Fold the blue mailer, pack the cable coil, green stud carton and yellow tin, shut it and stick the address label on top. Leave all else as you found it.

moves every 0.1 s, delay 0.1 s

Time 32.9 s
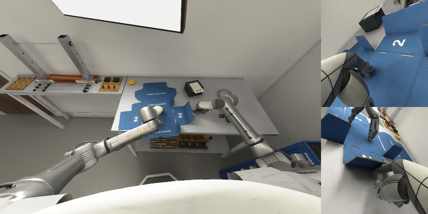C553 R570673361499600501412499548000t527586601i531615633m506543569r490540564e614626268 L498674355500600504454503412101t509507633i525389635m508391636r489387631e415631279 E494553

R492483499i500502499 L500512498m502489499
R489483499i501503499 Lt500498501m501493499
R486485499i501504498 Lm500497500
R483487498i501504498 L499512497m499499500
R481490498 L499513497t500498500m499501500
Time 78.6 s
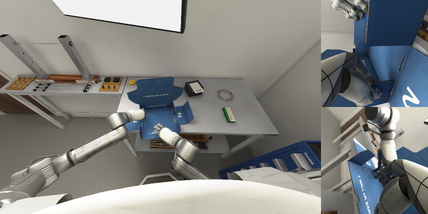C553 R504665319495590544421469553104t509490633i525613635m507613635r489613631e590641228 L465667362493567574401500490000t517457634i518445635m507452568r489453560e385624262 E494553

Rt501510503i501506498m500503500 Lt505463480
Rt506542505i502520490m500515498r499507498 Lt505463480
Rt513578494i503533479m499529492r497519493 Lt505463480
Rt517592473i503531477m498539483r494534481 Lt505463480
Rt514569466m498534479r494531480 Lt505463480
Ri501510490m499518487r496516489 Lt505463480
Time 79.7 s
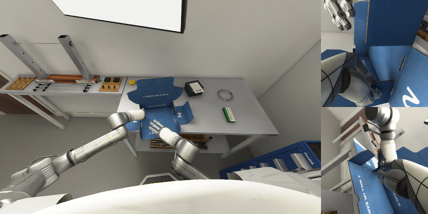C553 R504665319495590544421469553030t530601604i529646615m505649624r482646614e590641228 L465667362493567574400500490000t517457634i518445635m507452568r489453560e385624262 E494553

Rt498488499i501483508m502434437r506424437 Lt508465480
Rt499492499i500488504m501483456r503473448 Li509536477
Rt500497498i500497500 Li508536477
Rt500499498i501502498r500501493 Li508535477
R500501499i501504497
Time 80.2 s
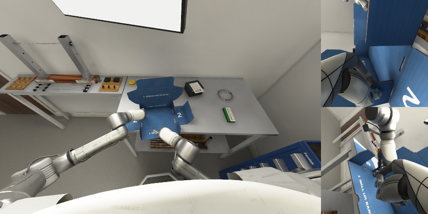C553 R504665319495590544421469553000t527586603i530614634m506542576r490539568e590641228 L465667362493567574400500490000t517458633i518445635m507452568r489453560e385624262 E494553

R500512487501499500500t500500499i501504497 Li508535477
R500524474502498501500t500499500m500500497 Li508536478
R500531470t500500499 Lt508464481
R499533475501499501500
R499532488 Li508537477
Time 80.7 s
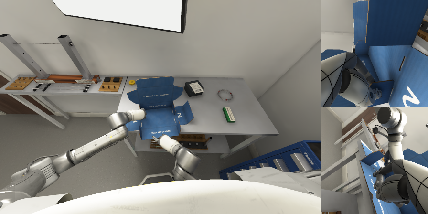C553 R504673310494589546421468552000t527585603i531615634m505543575r489540564e590639216 L465667362493567574400500490000t517457633i518445635m507452568r489453560e385624262 E494553

R499529501m500500497 Lt505463480
R499518510500500500500i500504497 Lt505463480
R498504515i500504497 L500514500t505463480
R499493513m501500497 Lt505463480
R500486508i501504497 Lt505463480
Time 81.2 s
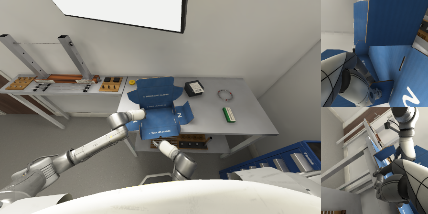C553 R503684310493588547421467551000t527585603i530615634m505543573r489540564e586639214 L465667362493567574400500490000t517457633i518445635m507452568r489453560e385624262 E494553

R499480509i501504497 Lt505463480
R498476513i500505497 Lt505463480
R497476520i498508495m500500497 Lt505463480
R496478526i498510494 Lt505463480
R496481526i498510494 L499514499t505463480
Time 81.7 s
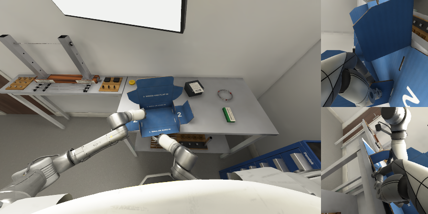C553 R502674316493588546420467550000t527585603i533611635m506543572r489540564e589641223 L465667362493567574400500490000t517457633i518445635m507452568r489453560e385624262 E494553

R496484525i497510494 Lt505463480
R496489522i497509496m500500498 Lt505463481
R497493520 Lt505463481
R498496513i497511496 Lt505463480
R499498507 Lt505463480
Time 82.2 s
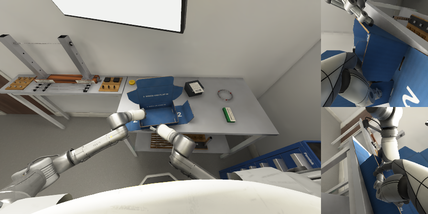C553 R500667327493588546420468550000t527585602i531615630m505544571r489540564e589643236 L465667362493567574400500490000t517457633i518445635m507452568r489453560e385624262 E494553

R499499503i498511496 Lt505463480
Ri498510496 Lt505463480
Lt505463480
Ri499507498 Lt505463480
Ri499505499 Lt505463480
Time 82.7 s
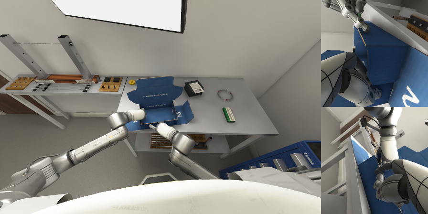C553 R500667328493588546420467550000t527585602i531623628m505544571r489540564e589643238 L465667362493567574400500490000t517457633i518445635m507452568r489453560e385624262 E494553

Lt505463480
Ri499501500 Lt505463480
R500500503i499499501 Lt505463480
R500500504i499498501 Lt505463480
R500501504i499497502 Lt505463480
Ri498496502 Lt505463480
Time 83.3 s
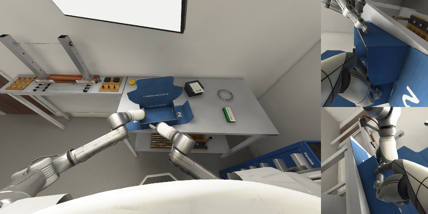C553 R500667329493588547420467550000t527585602i531623629m505544571r489540564e589643238 L465667362493567574400500490000t517457633i518445635m507452568r489453560e385624262 E494553

Lt505463480
Ri498498501 Lt505463480
Lt505463480
Ri498499500 L500515499500498501500t505463480
Ri498498500 L501516499504495501500t505463480
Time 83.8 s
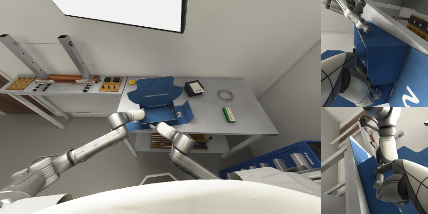C553 R500667329492588547420467550000t527585602i531620631m505544571r489540564e589643238 L465667362493567574401500490000t517457633i518445635m507452568r489453560e385624262 E494553

Ri498498500 L501517498509494502500t505463480
L501516498512496503500t505463480
L500515498513499503500t505463480
L500515498514500503500t505463480
L500514498511499503500t505463480
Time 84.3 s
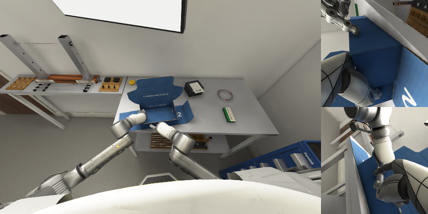C553 R500667329492588547420467550000t527585602i531618631m505544571r489540564e589643238 L466667362487549586401500485000t517457633i518445635m507452568r489453560e396635248 E494553

Lt505463480
Ri497499501 L499512500501500501500t505462480
Lt505462480
Ri497500500 Lt505462480
R506497499 Lt505462480
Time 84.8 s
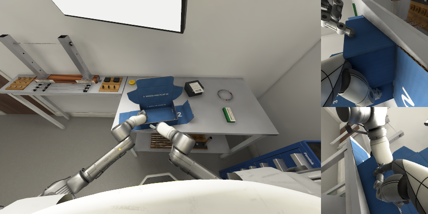C553 R500667329492588547420467550000t527585602i531617632m505544571r489540564e589643238 L466667362486544589401500484000t517457633i518445635m507452568r489453560e400638243 E494553

R519485491499500500500i497501500 Lt505462480
R532477488497499500500i499501500 L499511500t505462480
R540477497494497500500i502501500 Lt505462480
R544481508491495501500 Lt505462480
R546482515489494501500 Lt505462480
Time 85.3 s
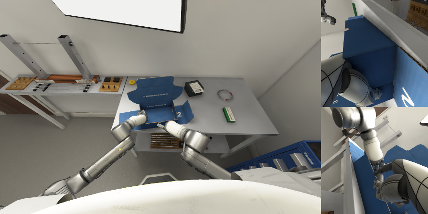C553 R514658326491591541419469549000t527585602i530619631m505544571r489540564e603637239 L466667362486543589401500484000t517457634i518445635m507452568r489453560e401638243 E494553

R546483516488494500500i501500500 Lt505462480
R546483515488495500500 Lt505462480
R545483515489495501500 Lt505462480
R544483516489494501500 Lt505462480
R543484519489493500500 Lt505462480
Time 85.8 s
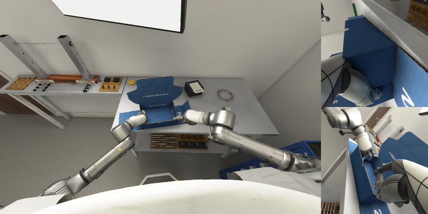C553 R539649333486597521414478545000t527585602i531619631m505544571r489540564e634608258 L466667361486543589401500484000t517458634i518445635m507452568r489453560e400638243 E494553

R541485524491491500500 Lt505462480
R539488529493490500500 Lt505462480
R536489536496489500500 Lt505462480
R531490540498488500500 L498511499t505462480
R526491541499486500500 Lt505462480
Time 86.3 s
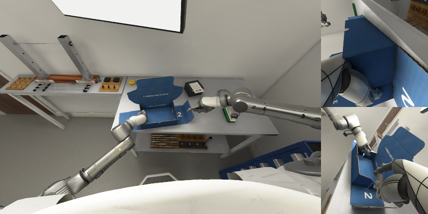C553 R560642347484598507407482531000t527585602i531619631m505544571r489540564e647568276 L466667361486543589401500484000t517457634i518445635m507452568r489453560e400638243 E494553

R519493534499488500500 Lt505462480
R509496518499493500500 Lt505462480
Lt505462480
Lt505462480
R499500499 Lt505462480
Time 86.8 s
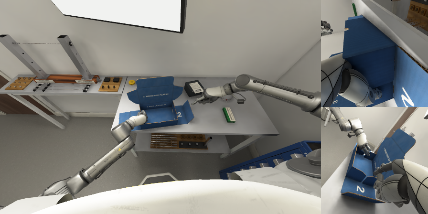C553 R567640358482598503403482518000t527585602i531619631m505544571r489540564e643568285 L466667361486543589401500484000t517457634i518445635m507452568r489453560e400638242 E494553

Rt500499501 Lt505462480
Rt497488514i498499501m500498507r500499503 Lt505462480
Rt491463529i496496502m500503531r500497521 Lt505462480
Rt486435532i495494503m500533557r499520556 Lt505462480
Rt487429519i496495503m501568554r498558562 Lt505462480
Rt490441502m501562529r500572539 Lt505462480
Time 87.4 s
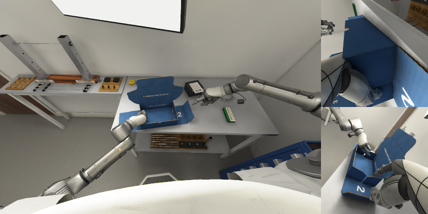C553 R567640358483598503403482518016t519549632i527615633m505548607r489538593e643568285 L466667361486543589401500484000t517457634i518445635m507452568r489453560e400638242 E494553

Rr501545510 Lt505462480
Rm500512499r501520498 Lt505462480
Rr500509499 Lt508463480
R498500501501499501500t501503500i500499500m500497500r500500499 Lt505462480
R498501505502496505500t501508501i500496500m500492500r500492500 Lt505462480
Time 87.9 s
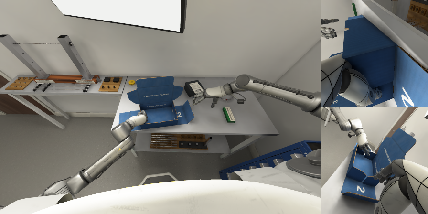C553 R567640358483598503403482518104t509491633i525610636m506612635r489611632e643568285 L466667361486543589401500484000t517457634i518445635m507452568r489453560e400638242 E494553

R497503508503493507500t502510500i500494499m500489500r500489500 Lt505462480
R497504509503493508500t502510500i500495499m500489500r500490500 Lt505462480
R497503509503493509500t502510500i500496498m500489500r500490500 Lt505462480
R497503508504492509500t502510500i500495499m500489500r500490500 Lt505462480
R497504508504492508500t502510500i500493500m500490500r500489500 Lt505462480
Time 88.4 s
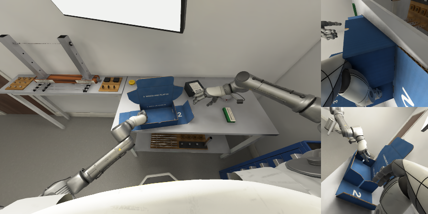C553 R566641362470595506405469506077t511505634i525600636m506597635r489596632e640576286 L466667361486543589401500484000t517457634i518445635m507452568r489453560e400638242 E494553

R497504509503493508500t501504500i500491500m500495500r500495500 Lt505462480
R497504509503493508500t501504500i500490500m500496500r500496500 Lt505462480
R497505509504493508500i500496500 Lt505462480
R497507509504492508500t500503500i500496500 Lt505462480
R496509510503492508500t500504500i500497500m500498500 Lt505462480
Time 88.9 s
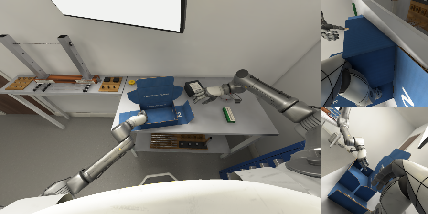C553 R564643367454588507411455490056t513515634i525588635m506586635r489586632e634587290 L466667361486543589401500484000t517457634i518445635m507452568r489453560e400638242 E494553

R495513510503493507500t500499500i500499500m500499500 Lt505462480
R494519509503495505500t500499500i500499500 Lt505462480
R493525507502497503500t500499500 Lt505462480
R492527506t500501500 Lt505462480
R488524503499500502500t500499500i500501500m500501500r500501500 Lt505462480
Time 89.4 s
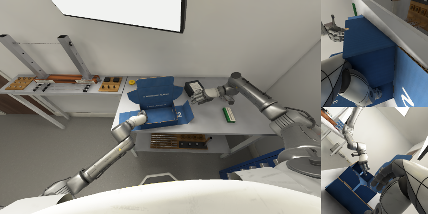C553 R561652372442582506420445478053t513516634i525586636m506585635r489586632e623597298 L466667361486543589401500484000t517457634i518445635m507452568r489453560e400638242 E494553

R478515498498499509500t500499500i500501500 Lt505462480
R469508495498498514500e476517509 Lt505462480
R465507494498497513500e476516508 Lt505462480
R465505495498498510500e478516506 Lt505462480
R465503495499499508500e482514502 Lt505462480
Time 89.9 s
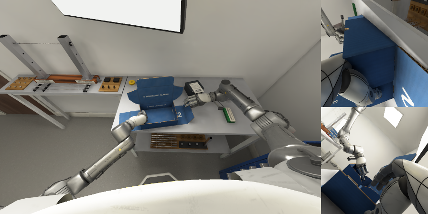C553 R549660371429571502431432477055t513515634i525586636m506586635r489586632e611606302 L466667361486543589401500484000t517457634i518445635m507452568r489453560e400638242 E494553

R468501495t500502500i500499500r500498500 Lt505462480
R472498495t500507500i500497500m500498500r500494500 Lt505462480
R479494497500500498500t501511499i500495499r500499500 Lt505462480
R483492497500501494500t501511499i500495499m500497499 Lt505462480
R484492498501502491500t500499500i501500500m500499500r500501500 Lt505463480
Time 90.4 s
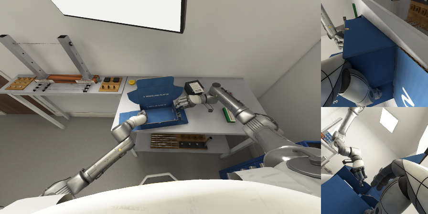C553 R533659368425567500435427477048t513519634i525583635m506584635r489583632e606611301 L466667361486543589401500484000t517457634i518445635m507452568r489453560e400638242 E494553

R483493498502502489500t499495501i500502501 Lt505463480
R483495498502502487500t499497501i500500501m500499501r500498500e513486503 Lt505463480
R483498498503503485500t500505500i500497500m500499500e513482506 Lt505462480
R484501498503503483500t501512498i500494499m500498499r500497500e510482507 Lt505463480
R486503498503503483500t501518496i499490498m500495498e506483509 Lt505463480
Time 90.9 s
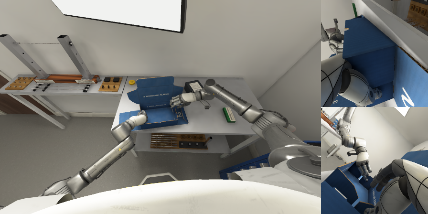C553 R525657368443582505419445478045t514520634i525581636m506583636r489583632e613605302 L466667361486543589401500484000t517457634i518445635m507452568r489453560e400638242 E494553

R489504498502503487500t499497500i500501500m500498500e504485509 Lt505463480
R493502498501501494500t499493501 Lt505463480
R497501499501500498500t499492501 Lt505462480
Rt499496501 Lt505463480
Rt500500501 Lt505463480
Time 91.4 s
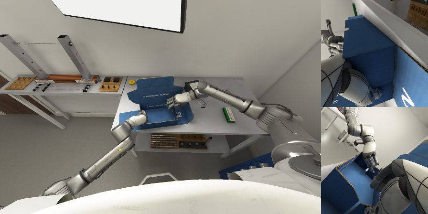C553 R522659367460591510410462479043t514521634i525580635m506580635r489581632e615598305 L466667361486543589401500484000t517457634i518445635m507452568r489453560e400638242 E494553

Rt500502500 Lt505463480
Lt505463480
R498499500 Lt505463480
Lt505463480
Lt505463480
R499500499 Lt505463480
Lt505463480
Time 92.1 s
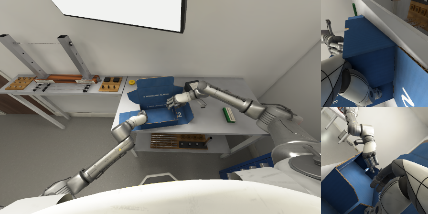C553 R521659367459591510410462479043t514521634i525580635m506580635r489581632e615599305 L466667361486543589401500484000t517457634i518445635m507452568r489453560e400638242 E494553

Rt500501500 Lt505463480
L497510500505500501500t505463480
L497508500508500501500t505463480
L497507501510500502500t505463480
L497506501512500502500t505463480
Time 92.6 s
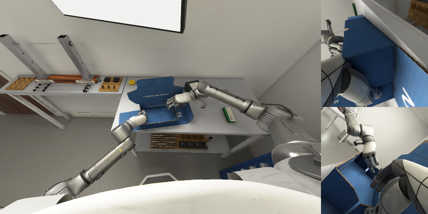C553 R521659367459591510410462479043t514521634i525580635m506580635r489581632e615599305 L466667361486542590401500484000t517457634i518445635m507452568r489453560e401639241 E494553

L497507501512500502500t505463480
Lt505463480
Lt505463480
Lt505463480
Rt500501500r500499500 Lt505463480
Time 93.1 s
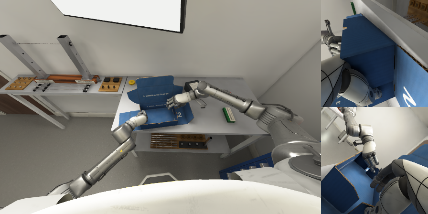C553 R521659367459591510410462479043t514521634i525580635m506580635r489581632e615599305 L466666361484539591401499483000t517457634i518445635m507452568r489453560e403640240 E494553

R497502500501501494500t500503500i500499500 Lt505463480
R495505499502503486500t500501500i500500501r500499500 L497507501t505463480
R495506499502503483500t500502500i500497500m500497500r500498500 Lt505463480
R496506500503503484500t500508499i500496500m500498500r500495500 Lt505463480
R497506501503503486500t502519496i499490498m500495499 Lt505463480
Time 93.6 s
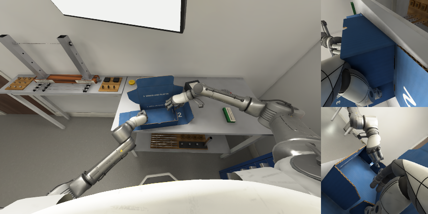C553 R521661367475596513404477482040t514523634i525579636m506579635r489579632e615594308 L466666361484539591401499483000t517457634i518445635m507452568r489453560e403640240 E494553

R498506500504502488500t502527492i499486496m500492498r500495500 Lt505463480
R500507500509502491500t502527490i499484495m500490497 Lt505463480
R501509499514502494500t501519493i499488497m500491498r500496500 Lt505463480
R501511498517502498500t499508497r500496500 Lt505463480
R502513498518501501500t498506498i499490497 L496506501t505463480
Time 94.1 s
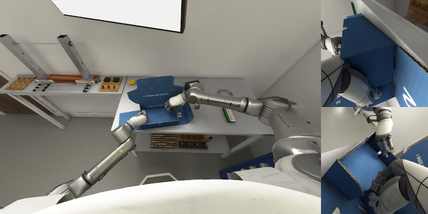C553 R522665368495596527401499485001t519550627i524566633m506567632r489572632e615593309 L466666361484539591401499483000t517457634i518445635m507452568r489453560e403640240 E494553

R502515499519500502500t498503499i499491497m500500501 Lt505463480
R502515500519499502500t499506499i499489497m500498501r500497500 L497507501t505463480
R502515500519500502500t499507498r500496500 L497508501t505463480
R502514501519500503500t499510496i499489497m500497499r500496500 L496508501t505463480
R503509500513500502500t500513495i499489497m500497499 Lt505463480
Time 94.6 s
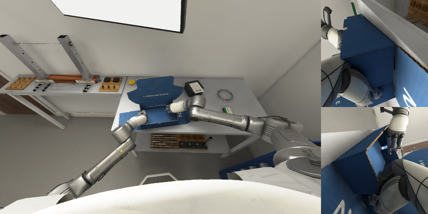C553 R522670369492582557401500486000t519549629i524564633m506564633r489567632e618607295 L466667361485540590401499483000t517457634i518445635m507452568r489453560e403640240 E494553

R504503501t500515494i499486496m500496499r500498500 Lt505463480
R503501502t501520490i499483493m500495498 Lt505463480
R502502502t501522488i498480492m500493497r500498500 Lt505463480
Rt501523488m500492497r500497500 L496509501t505463480
Rt501523488 Lt505463480
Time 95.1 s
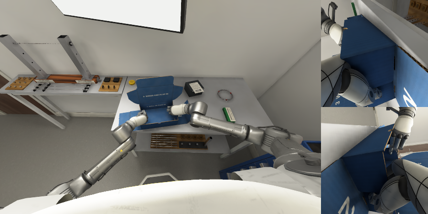C553 R523670369490575566401499485000t519550629i524563634m506563633r489563632e618612288 L466666361485539591401500483000t517457634i518445635m507452568r489453560e403640240 E494553

Rt501523487i499480491 Lt505463480
Rt501524487i499479491m500491497r500498500 Lt505463480
R501502501501500499500t501522488i499480492m500492497 Lt505463480
R501506501504500499500t500516492i498484494m499494498r500494498 Lt505463480
R500510500507500500500t499512495i498487495m499496498r500497498 Lt505463480
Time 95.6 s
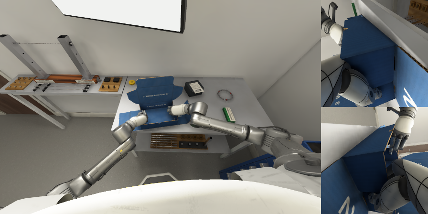C553 R524670369490574567401500485000t519550630i525563634m507562634r489561632e618612288 L466667361485540591401500484000t517457634i518445635m507452568r489453560e403640240 E494553

R501513500507501501500t499509497i498489497m500497499r500499499 Lt505463480
R502515500507501500500t499508497i499490497m500498499 Lt505463480
R502514500507501500500t499507497i499492497 Lt505463480
R502512500507500500500t499508497i500494497m500499500 L495509501t505463480
R503515500506500500500t500506498i500495498r500498499 Lt505463480
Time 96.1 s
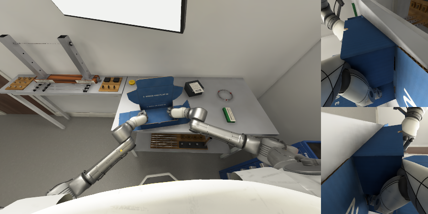C553 R523673370488564576401499485000t518547631i524562634m506561634r489560631e615619280 L466667361485540591401500484000t517457634i518445635m507452568r489453560e403640241 E494553

R503517500t500506498 Lt505463480
R504517500505500500500t500506498 Lt505463480
Rt500506498 Lt505463480
R504516500t500506498 Lt505463480
R504516500506500501500t500506498i500495499 Lt505463480
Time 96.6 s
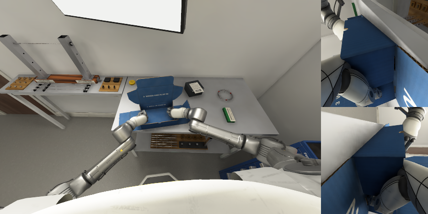C553 R523673370489564576401500485000t518546632i524561634m506561634r489559631e615620280 L467667362485540591401500484000t517457634i518445635m507452568r489453560e403640241 E494553

Rt500508497 Lt505463480
R507512501504500501500t502519491i499488496m500496498r500498499 Lt505463480
R509508501502501500500t503530484i498482492m500492496r500496499 Lt505463480
R509505501501501499500t503529484 Lt505463480
R507504501499500499500t503529484i497482492 Lt505463480
R505504501498500500500t503529484r500495498 Lt505463480
